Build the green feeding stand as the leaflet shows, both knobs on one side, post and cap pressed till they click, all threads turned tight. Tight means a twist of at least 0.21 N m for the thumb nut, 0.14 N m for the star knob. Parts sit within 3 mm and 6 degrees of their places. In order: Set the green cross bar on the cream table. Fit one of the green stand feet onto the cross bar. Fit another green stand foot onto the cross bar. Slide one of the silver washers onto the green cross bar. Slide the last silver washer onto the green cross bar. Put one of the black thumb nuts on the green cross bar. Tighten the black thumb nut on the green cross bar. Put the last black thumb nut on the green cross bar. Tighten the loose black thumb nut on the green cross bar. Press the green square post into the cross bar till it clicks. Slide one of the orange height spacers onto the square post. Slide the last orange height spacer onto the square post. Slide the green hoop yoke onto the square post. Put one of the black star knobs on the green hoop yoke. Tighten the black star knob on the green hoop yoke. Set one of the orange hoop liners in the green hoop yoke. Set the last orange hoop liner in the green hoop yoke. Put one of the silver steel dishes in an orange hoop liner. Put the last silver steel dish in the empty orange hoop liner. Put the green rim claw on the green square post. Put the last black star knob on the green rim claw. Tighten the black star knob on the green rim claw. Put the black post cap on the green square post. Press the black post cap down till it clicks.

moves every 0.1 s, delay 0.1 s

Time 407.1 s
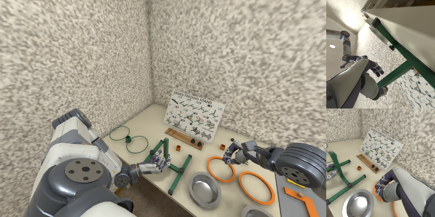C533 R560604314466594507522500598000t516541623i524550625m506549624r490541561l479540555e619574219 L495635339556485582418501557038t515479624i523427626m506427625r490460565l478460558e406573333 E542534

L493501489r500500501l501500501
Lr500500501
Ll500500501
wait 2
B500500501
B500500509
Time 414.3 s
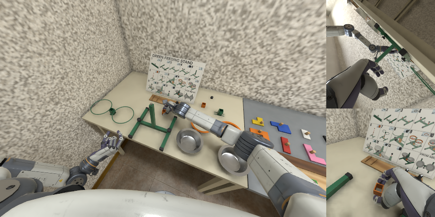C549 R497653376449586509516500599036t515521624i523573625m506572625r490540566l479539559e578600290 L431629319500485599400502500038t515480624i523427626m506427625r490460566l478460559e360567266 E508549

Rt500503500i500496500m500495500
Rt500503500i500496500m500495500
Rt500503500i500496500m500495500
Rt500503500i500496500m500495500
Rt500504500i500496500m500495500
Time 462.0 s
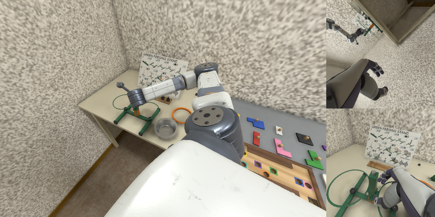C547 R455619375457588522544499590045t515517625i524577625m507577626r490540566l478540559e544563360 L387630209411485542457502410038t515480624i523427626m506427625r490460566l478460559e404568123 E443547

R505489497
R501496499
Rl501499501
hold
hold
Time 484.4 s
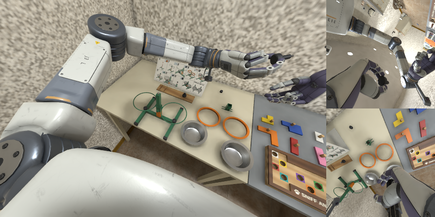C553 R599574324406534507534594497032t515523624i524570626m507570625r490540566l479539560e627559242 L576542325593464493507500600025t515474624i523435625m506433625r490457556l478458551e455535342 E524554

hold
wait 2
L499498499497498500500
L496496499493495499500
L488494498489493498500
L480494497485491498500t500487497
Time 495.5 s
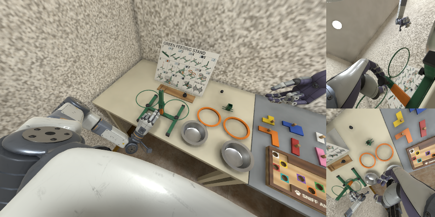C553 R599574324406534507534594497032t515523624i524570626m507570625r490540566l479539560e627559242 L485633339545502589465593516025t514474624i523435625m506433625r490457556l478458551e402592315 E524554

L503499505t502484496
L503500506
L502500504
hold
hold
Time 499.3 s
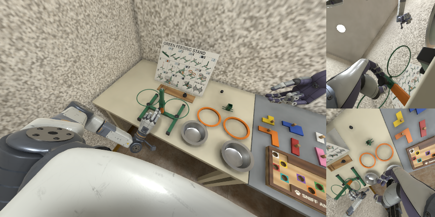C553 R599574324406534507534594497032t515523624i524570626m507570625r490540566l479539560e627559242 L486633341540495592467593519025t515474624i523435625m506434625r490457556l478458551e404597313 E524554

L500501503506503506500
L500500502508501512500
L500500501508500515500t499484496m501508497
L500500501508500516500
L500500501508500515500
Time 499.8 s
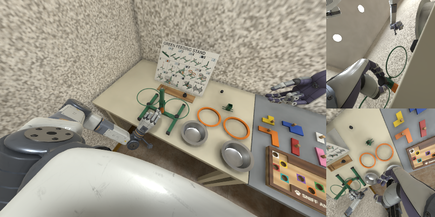C553 R599574324406534507534594497032t515523624i524570626m507570625r490540566l479539560e627559242 L486633342544491589452582531025t515474624i524435625m506434625r490457556l478458551e401593314 E524554

L500500501508500515500
L500501501508500516500
L500500501508501515500
L500500501506501512500
L500500500504500508500t500488497i499505499m500506498
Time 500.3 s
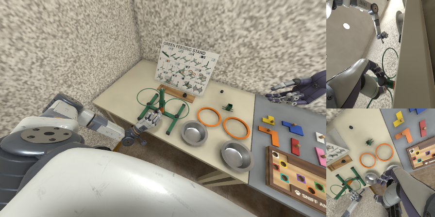C553 R599574324406534507534594497032t515523624i524570626m507570625r490540566l479539560e627559242 L486634342547491588432560542025t515474624i524435625m507434625r490457556l478458551e396586315 E524554

L500500500502500504500t500496499i500502499m500502499
Lt500501500i500499500m500499500
Lt500503500i500497500m500497500
Lt500505500i500495500m500495500
Lt500508500i500491500m500491500r500502503l500502504
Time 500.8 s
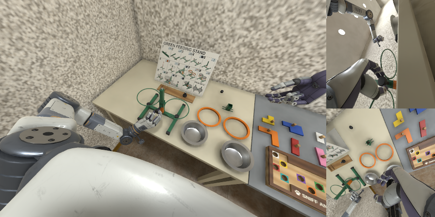C553 R599574324406534507534594497032t515523624i524570626m507570625r490540566l479539560e627559242 L486633342547491588429555544030t515477624i524432625m507431625r490457556l478458551e395585315 E524554

Lt500504500m500494500r500501503l500501503
Lr500502506l500502505
L500500500500500501500r500501504
L500498500496499503500l500500502
L500497500492498504500r500500502l501500502
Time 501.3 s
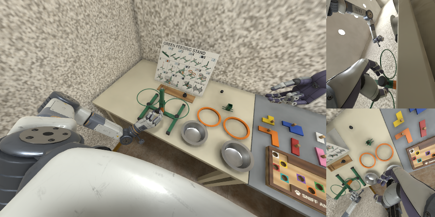C553 R599574324406534507534594497032t515523624i524570626m507570625r490540566l479539560e627559242 L486634342547492588428555543043t515482624i524424625m507424625r490459562l478461556e394584315 E524554

L500498500494499503500r500500502e496491501
Lr500500502
L500500500m499500500r500500502l500500502
hold
L500500500499500498500
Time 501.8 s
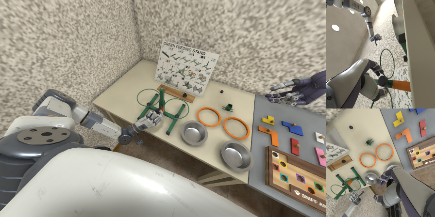C553 R599574324406534507534594497032t515523624i524570626m507570625r490540566l479539560e627560242 L486633342546500589426555538043t515482624i524424625m506424625r490459565l479461559e393582315 E524554

L500499500494499489500t500496500i500502500m500502500
L500499501489499479500i500504500m500504500
L500500501487500474500i500504500m500504500
L500500501487500474500t500497500i500504500m500504500
L501500501492500484500i500504500m500504500
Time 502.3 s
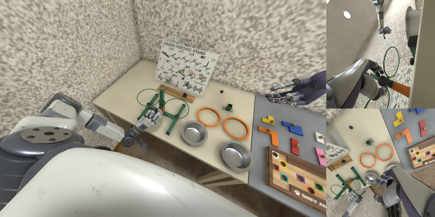C553 R599574324406534507534594497032t515523624i524570626m507570625r490540566l479539560e627560242 L486633342546500589447581527035t515478624i524428625m506428625r490459566l478461559e398590314 E524554

Lt500497500i500504500m500504500
L500500500501499501500t500502500i500504500m500504500
Li500504500m500504500
L500500500501500502500i500504500m500504500
L500500500502500505500i500499500m500504500
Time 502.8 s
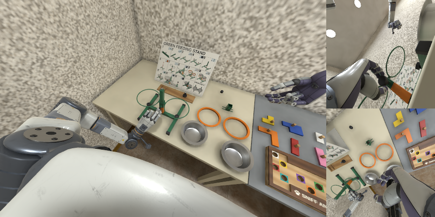C553 R599574324406534507534594497032t515523624i524570626m507570625r490540566l479539560e627560242 L487633342545500589454585524030t515479624i524434625m506435625r490459566l478461559e399591314 E524554

L500501500509500519500m500504500e490483505
L500501500517500535500t500499500i500501500m501500500
L500501500521501542500t500495500i500504500m500501499l500500499
L500502500522501544500t500490499i499506499m500503498r500500497l500500497
L500502500522500544500t501489498i499507498m500505498l501500497
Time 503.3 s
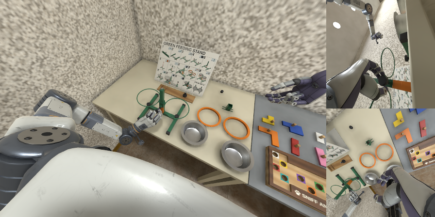C553 R599574324406534507534594497032t515523624i524570626m507570625r490540566l479539560e627559242 L487633343545500589419542541027t515477624i524434626m506437625r490459565l478461559e390577314 E524554

L500502500521501543500r500500497e483474494
L499502501519501538500r500500497l501499498
L499501501516500534500l501499498
L499501501515500531500r500500497l500500498
L499501501515501530500r500500497l500500498e503491506
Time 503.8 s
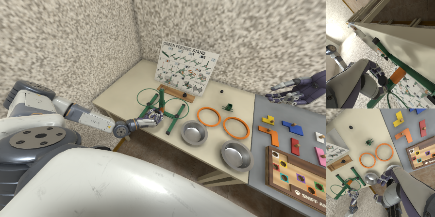C553 R599574324406534507534594497032t515523624i524570626m507570625r490540566l479539560e627559243 L487633343545500589417463542025t515476624i524435625m506437625r490459561l479460555e383568312 E524554

L499501501515501530500
L500501501516500531500r500499498l500499498
L499502500517500535500e522498522
L499501500519500539500
L499501501520500541500r499499498l500499499
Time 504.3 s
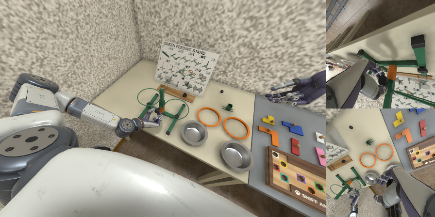C553 R599574324406534507534594497032t515523624i524570626m507570625r490540566l479539560e627559242 L487633343546500589457413522025t516476624i524435625m506438625r491459557l479459552e393566322 E524554

L499501501522500543500e542519524
L499500501523500544500
L499500501522499544500
L499499501522499544500e549529511
L500499501521499540500e537532501
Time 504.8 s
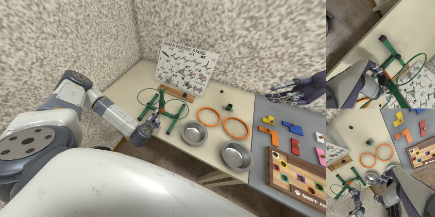C553 R599574324406534507534594497032t515523624i524570626m507570625r490540566l479539560e627559242 L486634343546501589535408482025t516476624i524434625m506437625r490458556l478458551e417577332 E524554

L499499500514499525500
L499499500
hold
hold
Lt500494499i499505499m500503499r500499500
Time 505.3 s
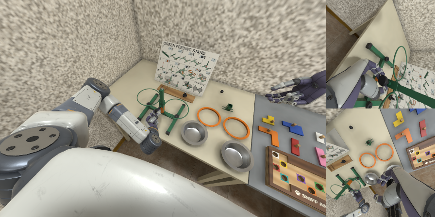C553 R599574324406534507534594497032t515523624i524570626m507570625r490540566l479539560e627559242 L486634343546500589560426469025t515476624i524434625m506437625r490458556l478458551e423583332 E524554

Lt500498500i500502500m500501500
L500499500499500499500t500501500i500499500m500499500r500501500
L500500500497500495500t500503500i500497500m500497500r500501500
L500500501490500481500t500505500i500495500m500495500
L500501500482500465500m500496500
L500500499479500457500t501500500i500496500m500494500r500500501l500501501
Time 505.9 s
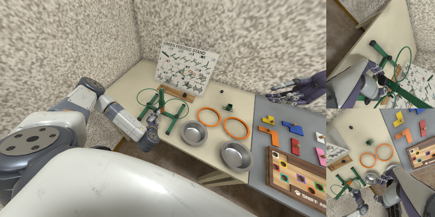C553 R599574324406534507534594497032t515523624i524570626m507570625r490540566l479539560e627559242 L486634343545500589537409482035t515481624i524429626m506432625r490458556l478458551e413579330 E524554

L500500499478500456500t500499500m500495500r500502503l500500503
L500500499477501456500r500501506l501502505
L501500499477501456500r500501504l500501503
L501499499479501458500r500500503l501502503
L500499499480501461500r500500502l501502503
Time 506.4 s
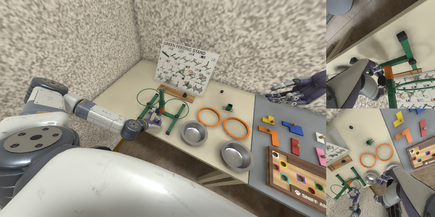C553 R599574324406534507534594497032t515523624i524570626m507570625r490540566l479539560e627559242 L487633343545499590458412520038t515480624i524427626m506427625r490460562l478460556e388570316 E524554

L500500499482501466500r500500502l501501503e476501473
L500501499485501471500r500500502
L499502499487501474500r500500502e488510479
L500501500488501475500r500500502l500500501
L499501500487500475500
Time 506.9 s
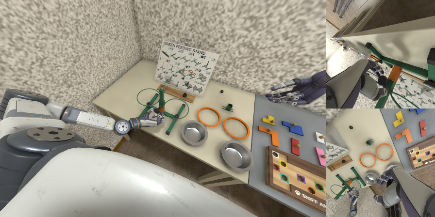C553 R599574324406534507534594497032t515523624i524570626m507570625r490540566l479539560e627559242 L487634343545500589420455540038t515480624i524427626m506427625r490460565l479461559e379573305 E524554

L500499500487500474500
L501499499486500472500
L501500499483500466500
L501500499480500460500
L501499499478501457500
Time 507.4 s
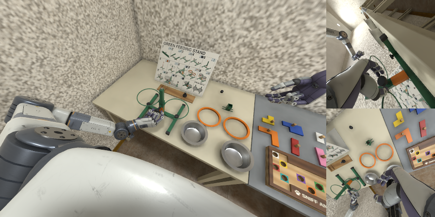C553 R599574324406534507534594497032t515523624i524570626m507570625r490540566l479539560e627559242 L487633343545500589413521544038t515480624i524427626m506427625r490460566l479461560e383581304 E524554

L500499500478500456500t500496500i499506499m500505500
L500500500478500456500
L500500500479500458500t500496500i500505500m500505500
L500499500486499473500t500496500i500504500m500505500
Lt500502500i500504500m500505500
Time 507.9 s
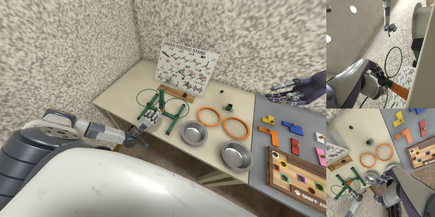C553 R599574324406534507534594497032t515523624i524570626m507570625r490540566l479539560e627559242 L486633342546500589454585524028t515476624i524433625m506433625r490460566l479461560e392597303 E524554

Li500499500m500505500
L500500501501500501500t501496500i500501500m500500499
L500501501501500502500t501491499i499503500m500502499r500499498l500499498
L500501501501500504500t501492499i499503499r500500497l501500497
L500500500508500517500i499504499m500504499r500500497l501500497
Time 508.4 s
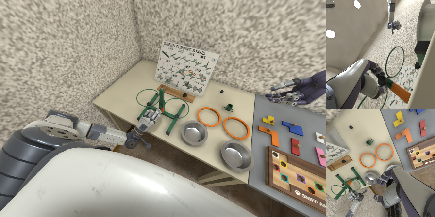C553 R599574324406534507534594497032t515523624i524570626m507570625r490540566l479539560e627559242 L487633343546500589452584525027t515476624i523434626m506435625r490460564l479461558e392596303 E524554

L501500500517500534500t500493498m500504498r500500497l501499497
L500500500522500542500m500504498r500500497l501500497
L500501500522500543500t499491498i500505498r500500497l500500498
L500501500522500544500t499490498i500506498m500505498r500500497l500500498
L500501500522501544500r500499497l500499498
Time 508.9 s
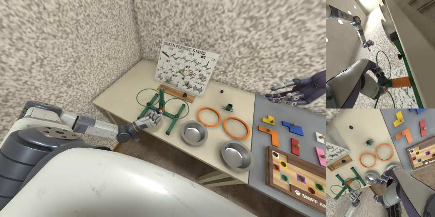C553 R599574324406534507534594497032t515523624i524570626m507570625r490540566l479539560e627559242 L487633343544500590412517544026t515476624i524435625m506436625r490460559l479461554e382581303 E524554

L500501500518501537500
L500500500514501529500t500489498i499505499l500499499
L499500500513501526500r499499499l500499499
L500500500513500525500e500492505
L500500500513500524500
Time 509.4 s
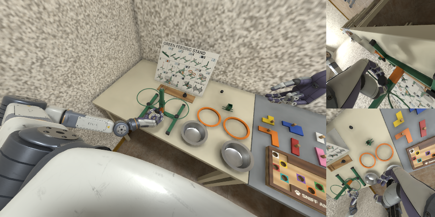C553 R599574324406534507534594497032t515523624i524570626m507570625r490540566l479539560e627559242 L487634343545500589420455540026t515475624i524435625m506436625r490459557l479459552e379574303 E524554

L500500500513500524500m500504499r500499499l500499499
L500501500512500525500
L500501501514500528500
L499501501516500533500
L499501500518500537500e523510522
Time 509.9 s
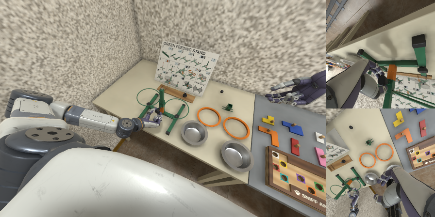C553 R599574324406534507534594497032t515523624i524570626m507570625r490540566l479539560e627559242 L487634343545499589455414522026t515475624i524434625m506435625r490458556l478458551e384575310 E524554

L500501500520500540500
L500501501521500543500
L499501501522500544500
L499500501522500544500e545526518
L500500501522499544500
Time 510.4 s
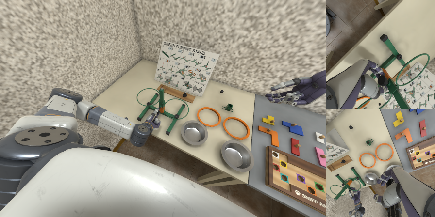C553 R599574324406534507534594497032t515523624i524570626m507570625r490540566l479539560e627559242 L486634343546501589532407484026t515475624i524434625m506435625r490458556l478458551e403586321 E524554

L500500500519499536500
L500500500511499519500
L500500500504499506500
hold
hold
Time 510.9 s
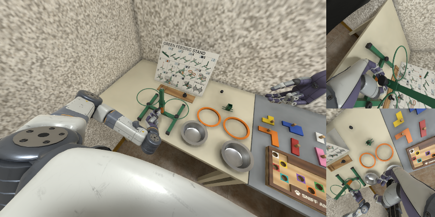C553 R599574324406534507534594497032t515523624i524570626m507570625r490540566l479539560e627559242 L486634343545500589561427469026t515475624i524434625m506435625r490458556l478458551e414592324 E524554

L500500500500500499500t499494499i500503499m500503499
L500500500499500499500t500499500i500501500m500501500
L499500500499500499500t500502500i500498500m500498500
L500500501498500496500t500503500i500496500m500496500
L500500501491500481500t500505500i500494500m500492500r500501501l500501501
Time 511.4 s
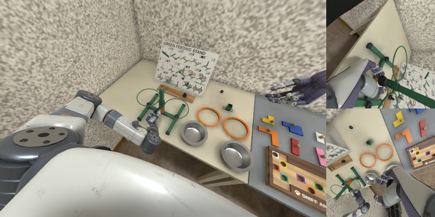C553 R599574324406534507534594497032t515523624i524570626m507570625r490540566l479539560e627559242 L486634343545500589558424471030t515478624i524432625m506433625r490458556l478458551e413591323 E524554

L500500500482500465500t500504500i500495500r500503503
L500500499478500457500t500501500r500501506l501502505e457474488
L500500499478500456500r500500505l500501503
L500500499478500456500r500500503l501501505
L501500499478501457500r500500502l501501504
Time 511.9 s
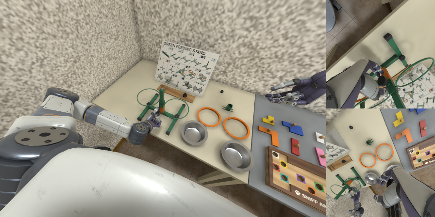C553 R599574324406534507534594497032t515523624i524570626m507570625r490540566l479539560e627559242 L486634343544499590489401505039t515480624i524427625m506427625r490460562l478460556e392579316 E524554

L501500499479501460500r500500502l501501504
L500499499481501463500r500500502l500500502
L500500499483501467500r500500502l500500501
L500501499486501473500r500500502e486503479
L500500500488501477500e488510477
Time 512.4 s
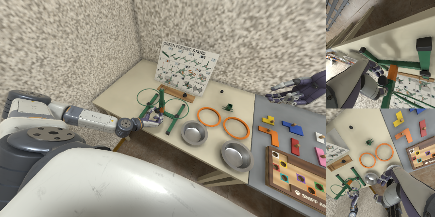C553 R599574324406534507534594497032t515523624i524570626m507570625r490540566l479539560e627559242 L487634343545500589432435534038t515480624i524427625m506427625r490460565l479461559e380574304 E524554

L499500500489501478500
L499500500489500478500e494513481
L500500500489500478500
L500501500489500478500
L501499500489500477500
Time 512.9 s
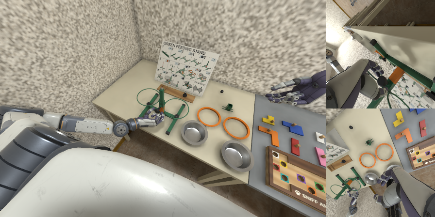C553 R599574324406534507534594497032t515523624i524570626m507570625r490540566l479539560e627559242 L486633343545500589413476544038t515480624i524427625m506427625r490460566l479461560e377580296 E524554

L502499499486500472500
L501499499482500464500
L500499500479500458500
L500499500477500456500t500499500i500501500m500501500
L501500500477500456500t500495500i500505500m500505500
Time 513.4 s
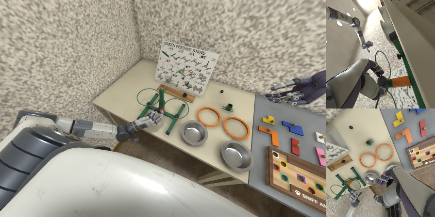C553 R599574324406534507534594497032t515523624i524570626m507570625r490540566l479539560e627559242 L487633343546500589423550539038t515480624i524427625m506427625r490460566l479461560e383590297 E524554

L500500500478499457500t500495500m500505500
L500500500484499468500t500495500i500505500m500505500
Lt500496500i500505500m500505500
Lt500501500i499500500m500505500
Li500499500m500506500
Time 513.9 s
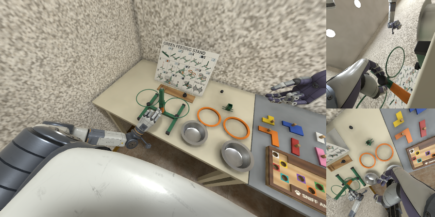C553 R599574324406534507534594497032t515523624i524570626m507570625r490540566l479539560e627559242 L487633343546500589454586524028t514476625i524433626m506434626r490460566l479461560e390601294 E524554

L499500501501500501500t501495499i500503499m500501499
Lt501488498i500506499m500502498r500500497l500500498
L500500500506500513500t501491498i499504499m500501498l501500497
L501500500515500530500t501491498i499504499m500503499r500500497
L501500500520500540500i499505499m500504499r500500497l501499497
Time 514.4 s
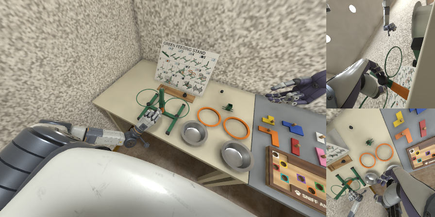C553 R599574324406534507534594497032t515523624i524570626m507570625r490540566l479539560e627559242 L487633343545500589436570532026t515474624i524433625m506434625r490460563l479461557e387596295 E524554

L500501500522500543500r500500497
L500501500522501543500t500491498i499507498m500505498r500500497l500500498
L500502500522501543500t500492499i499506499m500504499r500500497l500500498
L500502500518500537500t500491498m500504498l500500498e488484493
L500501500513500526500t501489498i500506499r500499498l500499498e492496488
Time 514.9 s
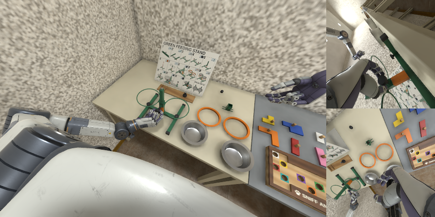C553 R599574324406534507534594497032t515523624i524570626m507570625r490540566l479539560e627559242 L487633343545500589411491545026t514475624i523433625m506435625r490460559l479460553e378582296 E524554

L500501500509501519500t501489498i500505499m500504499e494503486
L500501500508501517500t501491498i500504499m500503499r500499499l500499499
L500501500509500517500r499499499l500499499
L500501500509500517500t501489498i499505499m500504499
L500500500509500518500t501491498i499504499m500503499r500499499
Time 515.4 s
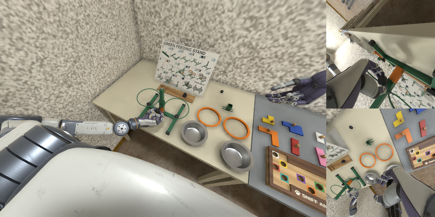C553 R599574324406534507534594497032t515523624i524570626m507570625r490540566l479539560e627559242 L487633343545500589420455540026t514475624i524433625m506435625r490459557l478459551e376583291 E524554

L500500500510500519500r500498499
L500501501510500519500
L499501501510500520500i500505499
L499501501512500525500
L499501501516500532500
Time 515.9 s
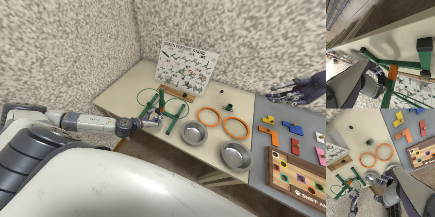C553 R599574324406534507534594497032t515523624i524570626m507570625r490540566l479539560e627559242 L487633343545500589445421528026t515475624i524433625m506435625r490457556l478458551e379579301 E524554

L499502501519500537500
L499502501520500541500
L499501501521500543500
L499501501522500544500t501489498
L499500501523499544500t501488497i499505499m500504499e540531513
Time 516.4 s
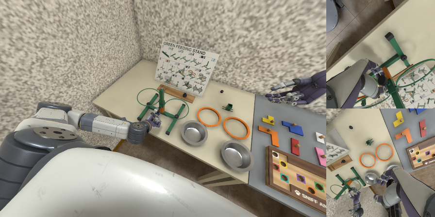C553 R599574324406534507534594497032t515523624i524570626m507570625r490540566l479539560e627559242 L486634343546500589518402491026t514475624i524434625m506435625r490457556l478458551e394592309 E524554

L499500501523499543500t501487497
L500500501518499535500i499506498
L500499500509499518500
L500499500503499505500t500488497
Lt500492498i500505499m500502499
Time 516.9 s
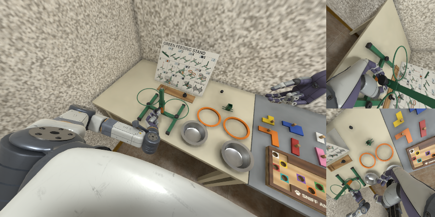C553 R599574324406534507534594497032t515523624i524570626m507570625r490540566l479539560e627559242 L486634343545501589561427469025t515474624i524433625m506435625r490457556l478458551e407600312 E524554

hold
Lt500495499i500503499m500502499
L500500500500500499500t500499500i499500500m500501500
Lt500502500i499498500m500498500
L499500500499500499500t500504500i500496500m500496500
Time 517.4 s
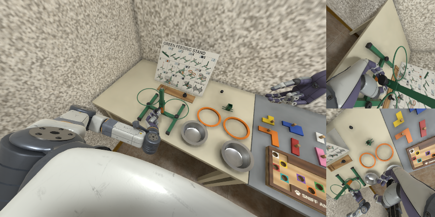C553 R599574324406534507534594497032t515523624i524570626m507570625r490540566l479539560e627559242 L486634343545500589560426470028t515476624i524432626m506434626r490457556l478458551e407600312 E524554

L500500501495500490500t500505500i500495500m500492500r500501502l500501501
L500501501487500473500m500494500r500502503
L500500500480500461500t500501500r500503504l501502505
L500500499478500457500r500501506l501501504
L501500499478500456500
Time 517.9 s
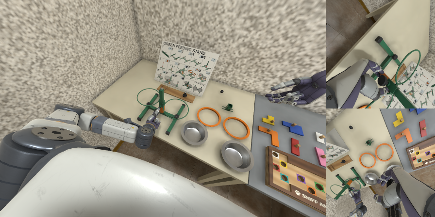C553 R599574324406534507534594497032t515523624i524570626m507570625r490540566l479539560e627559242 L486634344545500589515401492038t515480624i524427626m506426625r490460561l479461555e394592309 E524554

L501500499478501456500r500500504l500500502
L501499499478501458500
L500499499480501461500r500500502l500500502
L500500499482501464500l500500502
L500501499485501471500r500500501
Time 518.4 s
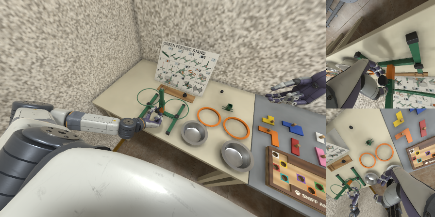C553 R599574324406534507534594497032t515523624i524570626m507570625r490540566l479539560e627559242 L487633343545500589443423528038t515480624i524427626m506426625r490459566l478461558e379580300 E524554

L500501499488501478500e492500486
L500500500491501481500
L501500500491500481500
L500500500490500481500
L499500500491500483500e498512483
